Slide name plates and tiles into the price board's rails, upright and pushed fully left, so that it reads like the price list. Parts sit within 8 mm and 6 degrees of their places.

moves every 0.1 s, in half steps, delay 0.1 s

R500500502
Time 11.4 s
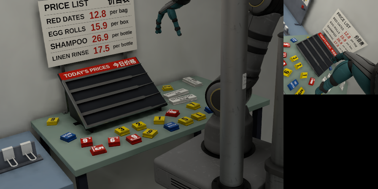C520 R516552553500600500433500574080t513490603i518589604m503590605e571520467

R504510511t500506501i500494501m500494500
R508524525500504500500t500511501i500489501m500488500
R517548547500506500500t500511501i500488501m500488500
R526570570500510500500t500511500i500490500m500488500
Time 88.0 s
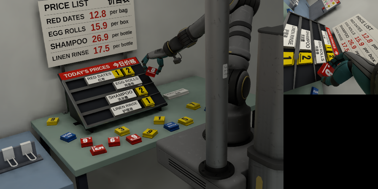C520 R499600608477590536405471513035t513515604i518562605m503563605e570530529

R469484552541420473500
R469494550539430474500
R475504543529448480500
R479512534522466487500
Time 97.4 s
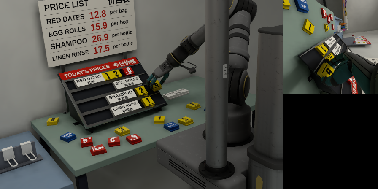C520 R503615602469582549416500446035t513515604i518562605m504563605e571536536

hold
R492512506
R485522511
R480524506
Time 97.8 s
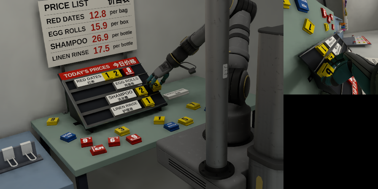C520 R503615602469582549416500446035t513514604i518562605m503562605e571537536

R479516495
R470508480498500500500
R455508473496500499500
R444506466
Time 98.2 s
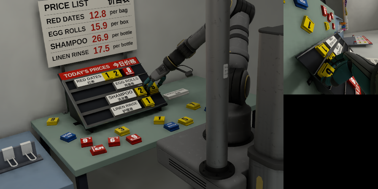C520 R499618601469582548416500446035t513514604i518561605m503562605e570538538

R446502467
R459502476
hold
hold
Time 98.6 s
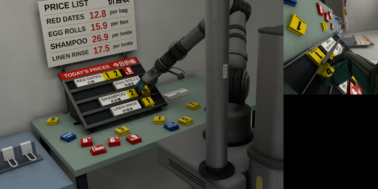C520 R491618596470583547416500446035t513514604i518561605m503562605e567537538

hold
hold
R492500498t500509499i500495499m500498500
R487500493t500501500i500499500m500499500
R486500490t500499500i500501500m500501500
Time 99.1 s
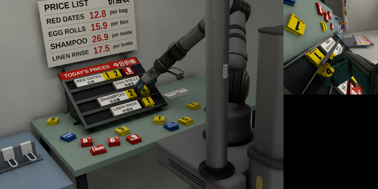C520 R490618596470583547416500446035t513514604i518561605m503562605e566537538

R488496489t500499500i500502500m500502500
R496482483t500499500i500502500m500503500
R504468466497500497500t500498500i500503500m500503500
R502466431489500493500t500493500i500509500m500508500
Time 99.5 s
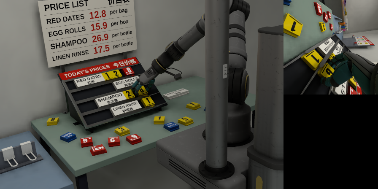C520 R488618594469583547416500446039t513512604i518563605m503563605e566536537

R495474394479500487500t500494500
R485492367471502483500t500496500
R482510352466502479500m501503500e453452431
R479524347462502479500e452464441
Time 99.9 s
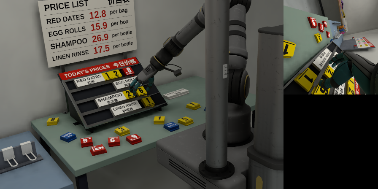C520 R488613578475589539415500447053t513506604i518572605m503571605e563527527

R477532346462502477500e455474456
R475540348462502477500i499500500
R476548352464502477500
R476556367466502479500
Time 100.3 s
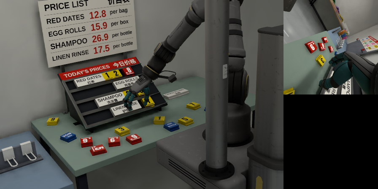C520 R484618550488597519415500448054t513506604i518572605m504572605e555522518

R480558388471502483500
R485556424480500489500
R492548457489500493500
R498532481
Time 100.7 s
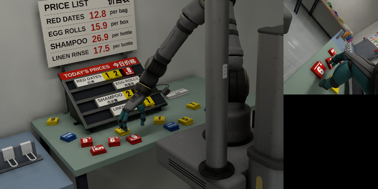C520 R481627531498600503414500449054t513506604i517572605m504573605e550524523

hold
hold
R500500502
hold
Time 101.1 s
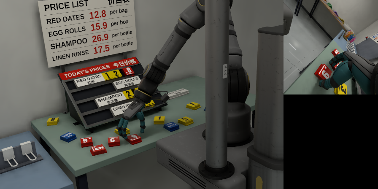C520 R480632527500600500414500449054t513506604i517572605m504573605e549526526

hold
R501512502498500500500t500506500i500495500m500495500
R501524502
R501524502i500495500
R500516502t500505500i500495500m500495500
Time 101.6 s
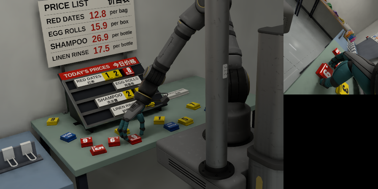C520 R480635527500600500414500449046t513510604i517568605m504569605e549527528

Rt500504500i500495500m500495500
Rt500504500i500495500
Rt500504500i500495500m500496500
Rt500499500i501500500m500501500
Rt500505500i500497500m500499500
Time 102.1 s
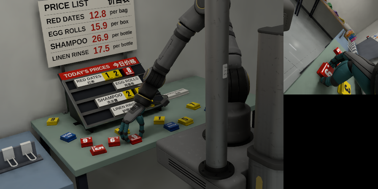C520 R480636527500600500414500449037t513513605i517563605m504564605e549529530

Rt500512498i500494499m500498499
R501490502t501516497i500491498m500495499
R502468507501500502500i500491498
R511446529505498505500t501515497i500489498m500493499
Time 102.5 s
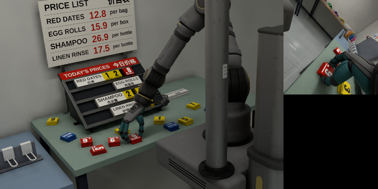C520 R480636527500600500414500449036t513515604i518563605m504564605e549529530

R524432563512498509500
R538430598521498513500
R548434625527498517500
R553440638531498518500
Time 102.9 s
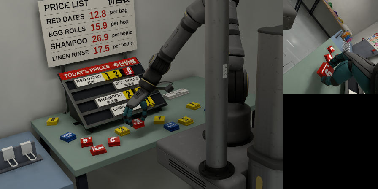C520 R484624539494599508415499448035t513515604i518562605m504563605e553523522

R553448646531498518500
R554454651533500518500
R554462653532500520500
R554468653532500520500
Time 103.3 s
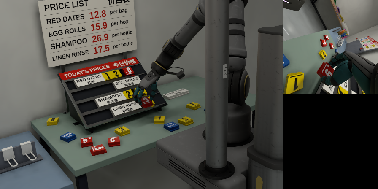C520 R493615565483595526415499447035t513515604i518562605m504563605e560523519

R551476654532498520500
R547488645531498518500
R537504628527500515500
R524516598520500511500
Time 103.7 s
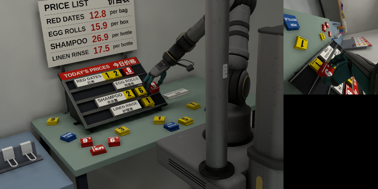C520 R501611591472586542416499446035t513515604i518562605m504563605e568529528

R510522562
R502520533
hold
Rt502515497i499490498
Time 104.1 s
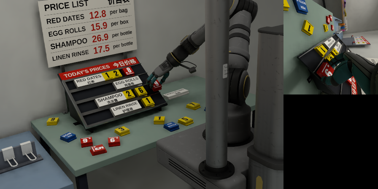C520 R503615602469582548416499446035t513515604i518562605m504563605e571536535

hold
hold
R494512507502502500500
R487522511
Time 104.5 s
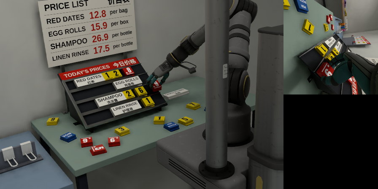C520 R503615602469582548416500446035t514515604i517562605m504563605e571537536

R482524506
R479516495500500498500
R468508480499500498500
R456506471e476490498
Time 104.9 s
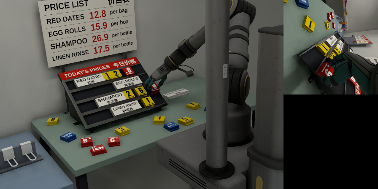C520 R501618603469582549415500447035t514515604i517562605m504562605e571539538

R444506466
R444504466
R459502476
hold
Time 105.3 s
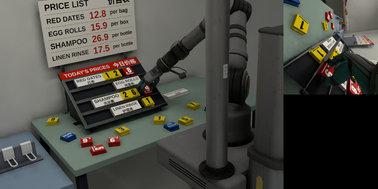C520 R492618597470582549415501447035t513514604i517561605m504562605e567537537

hold
hold
hold
R491504496t501508499i500496499m500498499
R485502492t499500500i500499500m500499500
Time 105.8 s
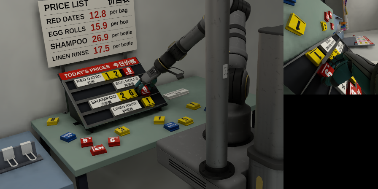C520 R491618596470582548415500447035t513514604i517561605m504562605e566536537

R484502490t500499500i500501500m500501500
R486498488t500499500i500502500m500502500
R495484485t500499500i500503500m500503500
R508472475496504501500t500498500i500503500m500504500
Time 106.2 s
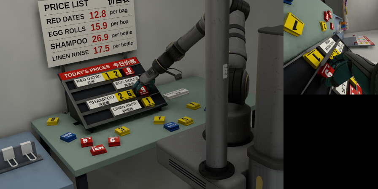C520 R488618594470582548415500447038t513511604i517562605m504562605e565536537

R523472456480516499500t500493500i500509500m500509500
R533484438463532499500t500495500
R539506425450546496500
R544524420444554493500
